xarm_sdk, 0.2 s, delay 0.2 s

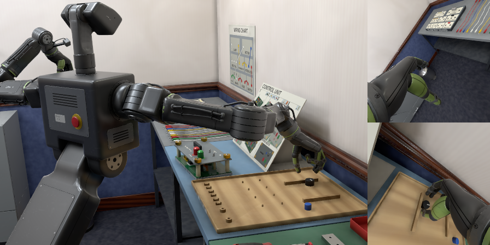R 469 -545 57, -2 -1 -100, 63 -78 0, 41, tips 15 19 124, 24 75 125, 7 75 125, -10 40 66, -21 39 59. L 299 500 322, 0 0 -100, -94 -35 1, 96, tips 15 12 123, 21 -106 124, 4 -106 125, -13 -107 122, -28 -104 102. Base. Camera -821 -1066 579, 75 61 -25, 62 -78 -5
right.set_servo_cartesian([469.2, -544.8, 56.8, -179.9, 1.3, 39.1])
right.set_gripper_position(361)
right.move_thumb(15.1, 19.2, 124.4)
right.move_index(23.6, 75.0, 125.5)
right.move_middle(6.5, 75.0, 125.3)
right.move_ring(-10.0, 40.1, 66.3)
right.move_little(-21.0, 39.1, 59.4)
left.set_servo_cartesian([299.1, 499.8, 321.7, 179.7, 0.0, -69.8])
left.set_gripper_position(850)
left.move_thumb(15.1, 12.0, 123.1)
left.move_index(21.1, -105.7, 124.2)
left.move_middle(4.0, -106.2, 125.3)
left.move_ring(-12.5, -106.9, 121.5)
left.move_little(-28.1, -104.4, 102.2)
base.move(0.0, 0.0, 0.0)

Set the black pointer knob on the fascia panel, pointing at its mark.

right.set_servo_cartesian([461.5, -558.9, 42.5, -179.4, 1.3, 37.6])
right.set_gripper_position(363)
right.move_thumb(15.2, 19.2, 124.4)
right.move_index(23.6, 74.3, 125.5)
right.move_middle(6.5, 75.0, 126.0)
right.move_ring(-10.0, 40.1, 66.5)
right.move_little(-21.4, 39.0, 59.0)
left.set_servo_cartesian([299.0, 499.8, 321.8, 179.7, -0.1, -69.8])
base.move(0.1, 0.0, 0.0)
